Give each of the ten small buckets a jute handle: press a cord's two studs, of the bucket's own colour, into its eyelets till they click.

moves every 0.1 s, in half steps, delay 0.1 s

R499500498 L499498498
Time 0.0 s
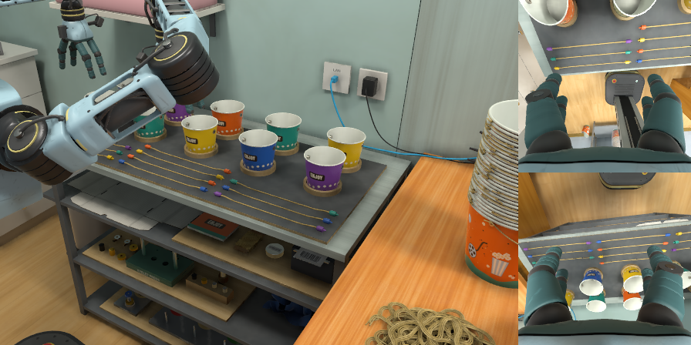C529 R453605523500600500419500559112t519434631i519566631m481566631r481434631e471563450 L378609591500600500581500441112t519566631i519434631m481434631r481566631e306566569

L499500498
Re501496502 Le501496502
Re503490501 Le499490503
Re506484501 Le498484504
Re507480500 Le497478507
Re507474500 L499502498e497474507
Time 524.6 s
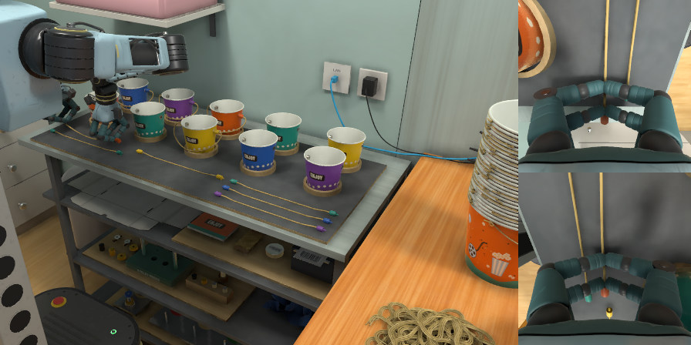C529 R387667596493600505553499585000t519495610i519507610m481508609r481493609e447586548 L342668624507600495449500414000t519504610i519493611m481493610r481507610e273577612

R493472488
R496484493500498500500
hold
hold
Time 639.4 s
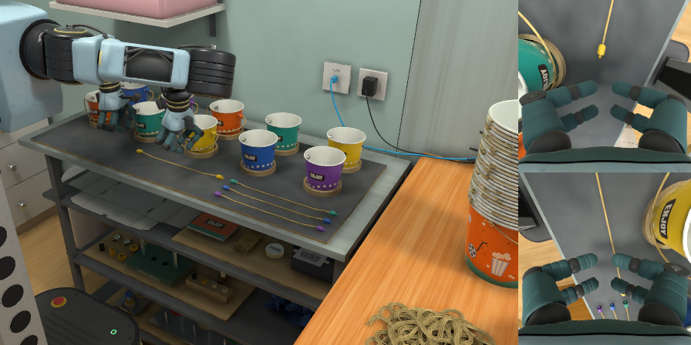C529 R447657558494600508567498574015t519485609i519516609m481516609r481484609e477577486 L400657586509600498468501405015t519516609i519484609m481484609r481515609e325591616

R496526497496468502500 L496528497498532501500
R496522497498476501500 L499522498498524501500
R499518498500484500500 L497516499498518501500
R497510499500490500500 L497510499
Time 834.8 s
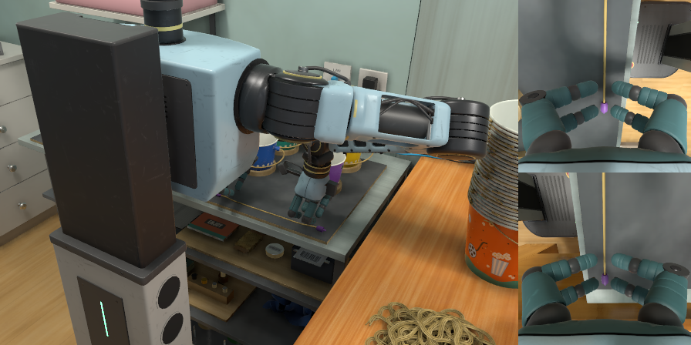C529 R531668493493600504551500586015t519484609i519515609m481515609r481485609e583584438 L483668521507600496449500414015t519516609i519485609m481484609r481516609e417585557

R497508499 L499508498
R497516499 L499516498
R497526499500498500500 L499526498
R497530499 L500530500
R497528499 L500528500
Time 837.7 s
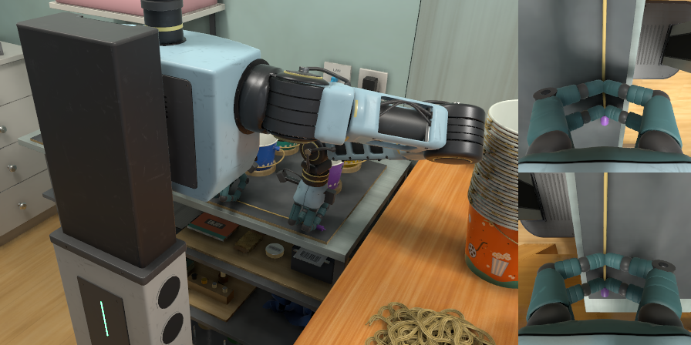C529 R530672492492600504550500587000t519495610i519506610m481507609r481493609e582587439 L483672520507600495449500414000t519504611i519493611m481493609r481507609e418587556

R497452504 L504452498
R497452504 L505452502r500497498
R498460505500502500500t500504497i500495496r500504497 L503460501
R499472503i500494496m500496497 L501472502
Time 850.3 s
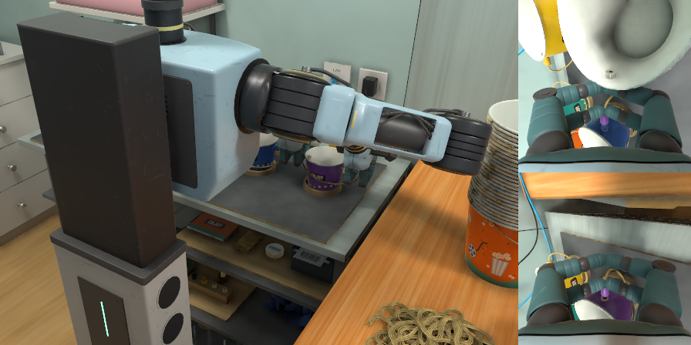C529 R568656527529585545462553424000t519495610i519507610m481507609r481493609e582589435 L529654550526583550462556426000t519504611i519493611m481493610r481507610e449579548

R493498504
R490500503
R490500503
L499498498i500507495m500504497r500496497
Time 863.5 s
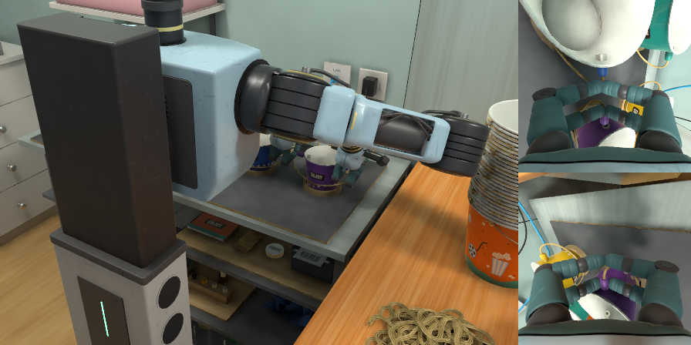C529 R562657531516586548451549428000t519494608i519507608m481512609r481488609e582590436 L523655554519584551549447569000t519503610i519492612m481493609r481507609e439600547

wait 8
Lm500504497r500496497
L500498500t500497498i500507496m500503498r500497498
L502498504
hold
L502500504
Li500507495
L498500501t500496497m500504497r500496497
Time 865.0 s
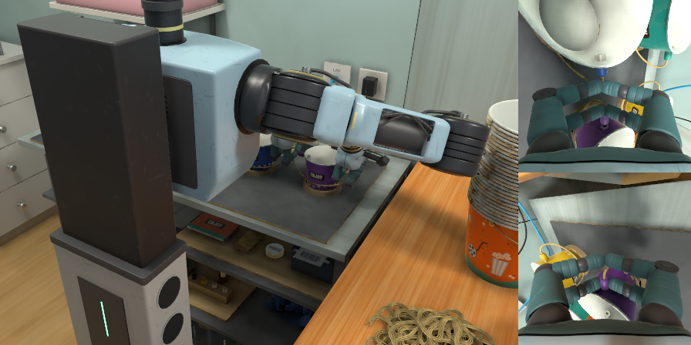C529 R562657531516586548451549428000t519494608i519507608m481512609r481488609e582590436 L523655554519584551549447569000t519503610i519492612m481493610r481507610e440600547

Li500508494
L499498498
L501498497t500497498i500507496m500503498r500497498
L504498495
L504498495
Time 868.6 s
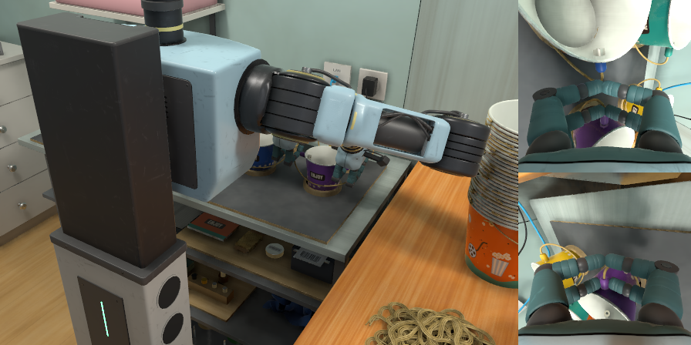C529 R562657531516586548451549428000t519494608i519507608m481512609r481488609e582590436 L525655554519584551549447569000t519503610i519493612m481494609r481506609e441600546

R495498503
R493498504 L502498495
L502500495i500517485
R492498502 L503500494
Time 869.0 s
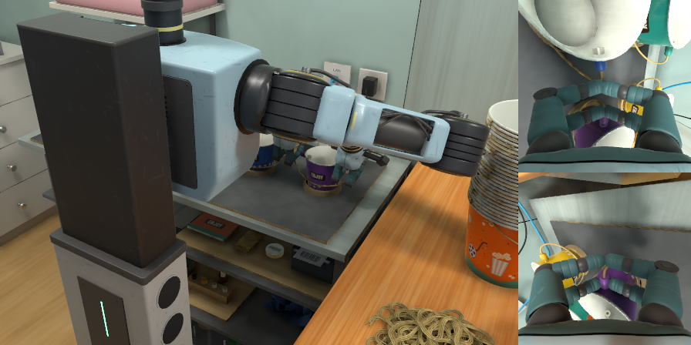C529 R561657531516586548451549428000t519494608i519507608m481512609r481488609e582590436 L525655554519584551549447569000t519502609i519493611m481495609r481506609e441600546

hold
R492498502
hold
hold
hold
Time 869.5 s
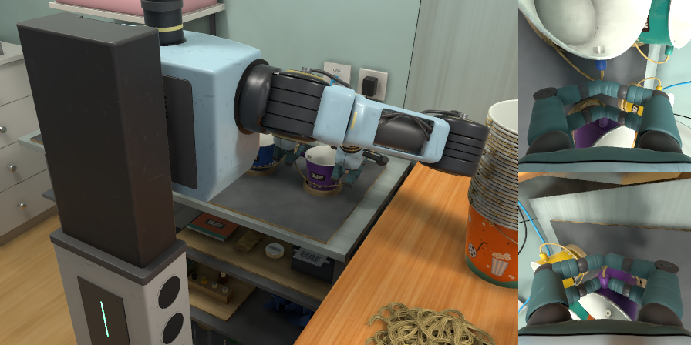C529 R561657531516586548451549429000t519494608i519507608m481512609r481488609e582590436 L525655553519584551549447569000t519502609i519493611m481495609r481506609e441600546

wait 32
L503500494
R493498504 L504500491500498500500
R491498505 L506500490500496500500
L508500489
R487498505 L510498488
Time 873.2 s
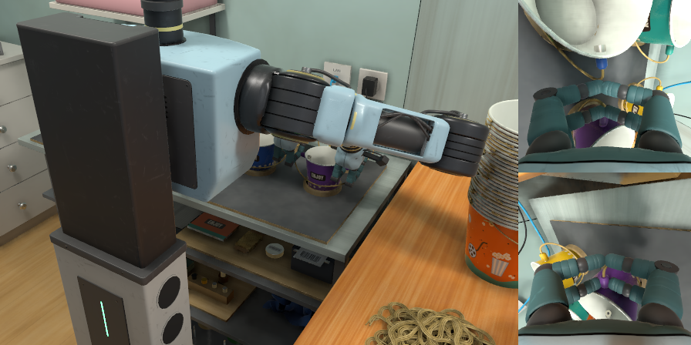C529 R561657531516586548450549429000t519494608i519507608m481512609r481488609e582590436 L525655553519584551549447570000t519502609i519493611m481495609r481506609e442600545

R485498506 L511498487
R483498507 L513498486
R481498508 L515500485
Rt500502499i500497498m500495497r500505497 L515500485
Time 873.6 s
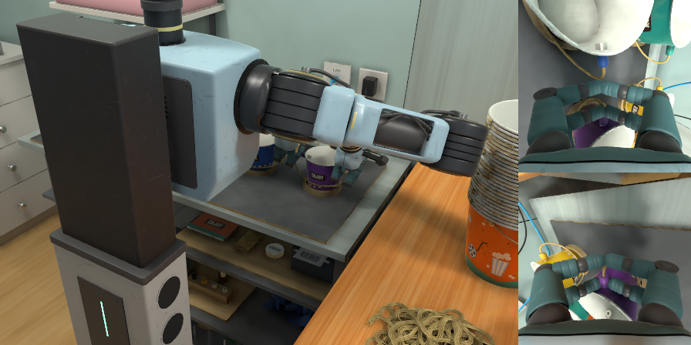C529 R561657531516586549450550429000t519494608i519507608m481512609r481488609e582590437 L526655552518584551548447570000t519502609i519493611m481494609r481506609e443600545

R481498508t500505496i500492494m500490494r500510493 L513498486
Rt500508494i500488490m500486490r500515489 L513496486500500500500
Ri500489491
hold
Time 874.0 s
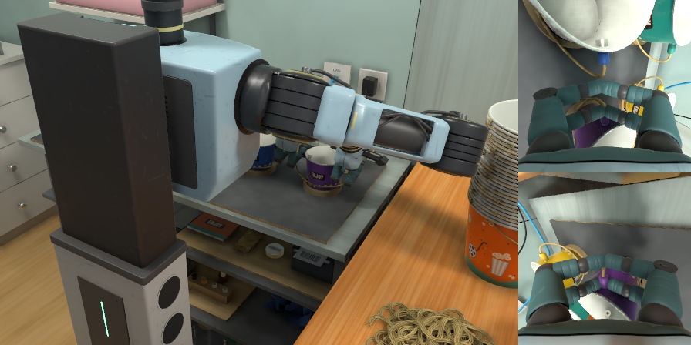C529 R561657531516586549450549429000t519495607i519506607m481510608r481488608e582590437 L526656552518584551548447570000t519502609i519493611m481494609r481506609e443601545

hold
hold
Rr500514490
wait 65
R483498507t500506495 L508496489m500512489
R485498506t500502497i500494495m500491494r500510493 L505498493t500496495i500511489m500508492r500492492
R490498503t500494501i500504500m500500499r500502498 L503498496t500506499i500500495m500498498r500502498
R496498500t500489502i500510502m500506501r500495500 L499498498t500512500i500492498m500491500r500509500
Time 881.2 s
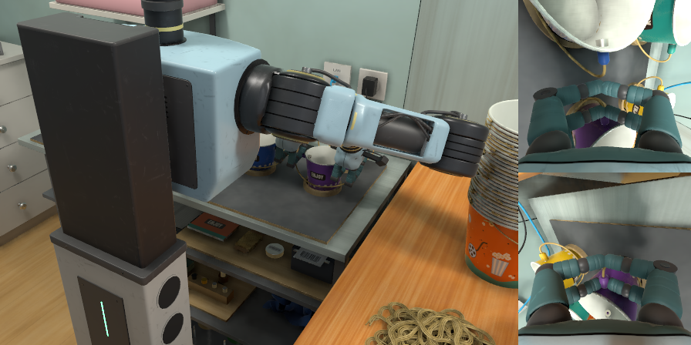C529 R561657531516586549450549429000t519494607i519506607m481511608r481488608e582590437 L526656552518584551548447570000t519503609i519493611m481494609r481506609e443601545

R502494495500502496500t500490502i500511503m500507501r500495501 L496494497499500498500t500511501i500491499m500491500r500510501
R510490488500502491500t500493501i500508502m500507501r500495501 L493492499500498496500m500492500r500509501
R517478482499502485500m500504501r500496501 L490482498499498489500r500505500
R518464475499502478500m500501500r500499500 L487472493496500484500i500499500m500499500r500501500
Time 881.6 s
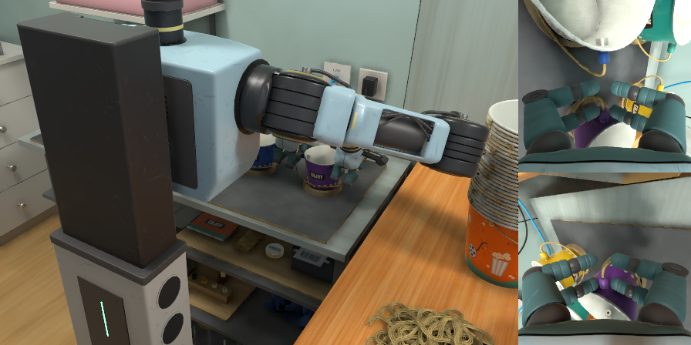C529 R562656531517585549451551429016t519483609i519516609m481517609r481483609e582590435 L526655552519584550547447571014t519515609i519485609m481484609r481516609e442600546

R517454468499500478500 L484462488495502482500r500499500
R517450464498494479500i500499500 L481456485495508487500
R515446456488472477500t500503499i500496498m500496498r500504498 L468450483499530503500
R512444450475446475500t500501500i500499500m500499500r500501500 L457448480502554521500
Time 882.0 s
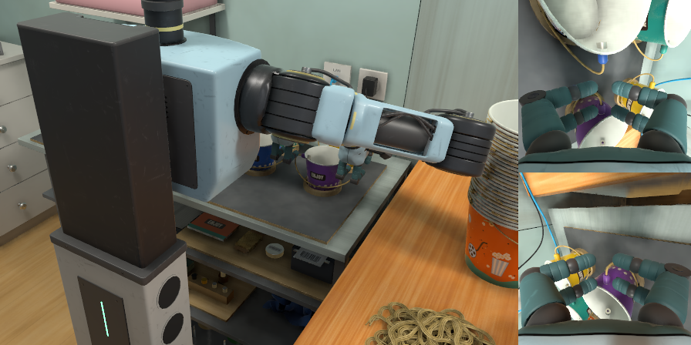C529 R565651527526583549457555429018t519483609i519517609m481518609r481482609e583588432 L525650551526583548544445571015t519515609i519484609m481484609r481516609e437600548

R507450444467424472500t500503499i500495498m500495498r500505498 L448452475505576538500
R499460442461414473500t500504498i500494497m500494497r500506497e506452456 L446460470507586546500t500502500i500498500m500498500r500502500
R492472438460414476500t500502498i500497498m500496498r500504498 L445472464502586546500
R486482435460418480500t500496501i500505501m500504501r500496501 L443482458499582546500t500505500i500495500m500496500r500504500
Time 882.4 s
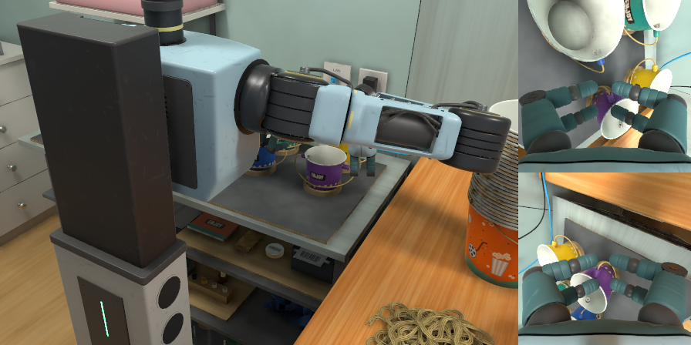C529 R566642517521588543497545411008t519487607i519511607m481512607r481488607e584579423 L517642546529587539576454546016t519516609i519484609m481483609r481517609e430592554

R481490431459422488500t500492502i500510503m500508503r500491503 L442490451493578542500
R478494428460426492500m500508503 L442494447489574540500t500505500i500495500m500495500r500505500
R476496429461432496500t500493500i500508501m500508501r500492501 L447496447486568537500t500504500i500496500m500495500r500505500
R476498433466438500500t500495501i500506501m500506501r500494501 L450498449485562531500t500504500i500496500m500495500r500505500
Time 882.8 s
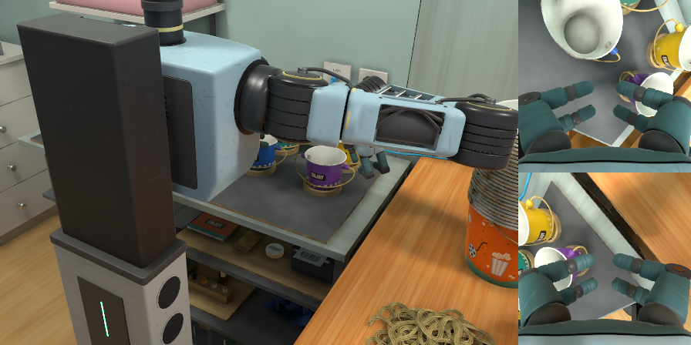C529 R564641506512594531538524411023t519480609i519519609m481519609r481481609e584576418 L508641538522594526596475510027t519522609i519479609m481479609r481521609e426587555

R479500443473450501500t500496501m500505501r500495501 L459500456485550524500
R481502456479462502500i500503500 L468500465487538518500
R488500473t500499500m500502500 L479500477492524511500
R492500486492488502500 L489500488
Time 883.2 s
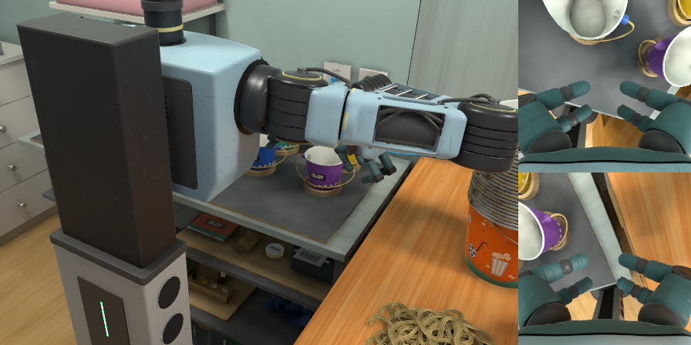C529 R560641497506598520561512422033t519475610i519524610m481524610r481475610e583576415 L502641532515598514598488485033t519525609i519476609m481475609r481525609e424586556

hold
hold
hold
hold
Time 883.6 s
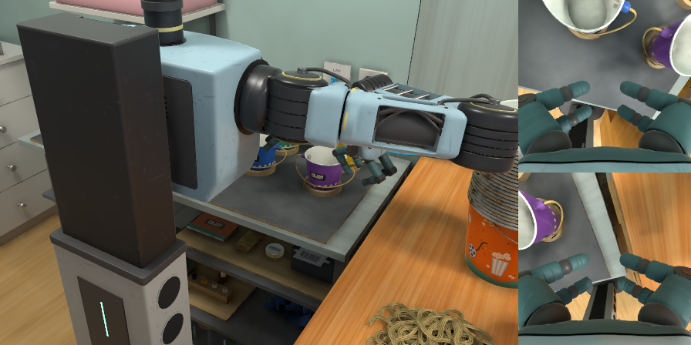C529 R560641496504598518564511424034t519475610i519525609m481525609r481475610e583576415 L501641531514598513598489481033t519525609i519475609m481475609r481525609e424586556

hold
hold
hold
hold
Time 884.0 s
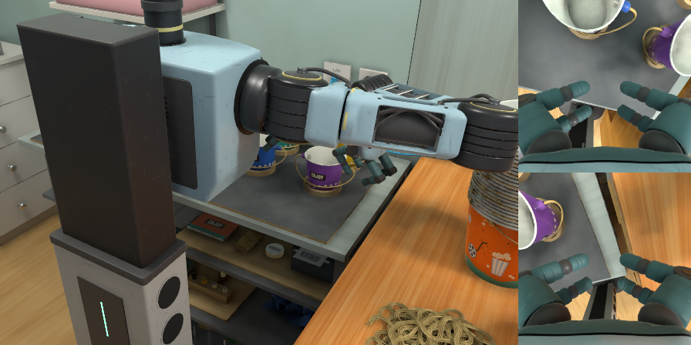C529 R560641496504598518564511424034t519475610i519525609m481525609r481475610e583576415 L501641531513598512598489481033t519525609i519475609m481475609r481525609e424586556

hold
hold
hold
hold
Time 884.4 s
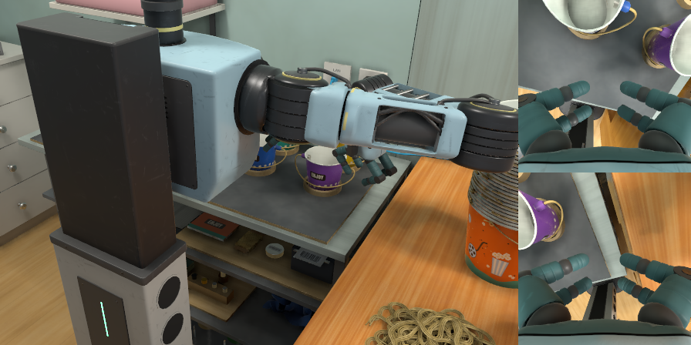C529 R560641496504598518564511424034t519475610i519525609m481525609r481475610e583576415 L501641531513598512598489481033t519525609i519475609m481475609r481525609e424586556

done
